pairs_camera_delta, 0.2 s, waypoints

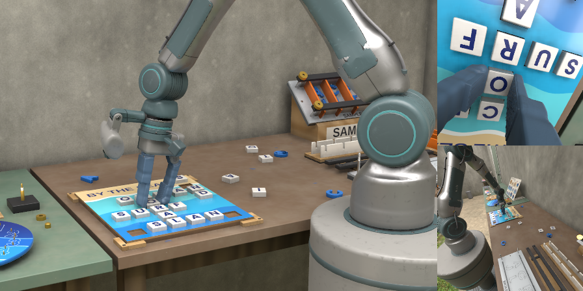R -152 113 1503, -17 97 17, -87 -6 -50, 28. Base. Camera 528, 0 -97 -26

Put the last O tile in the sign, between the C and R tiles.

position x=+1 y=+1 z=-1 rotation rx=+0.0 ry=+0.0 rz=-0.1 grip=+10 | base forward=+0 left=+0 turn_left=+0.0
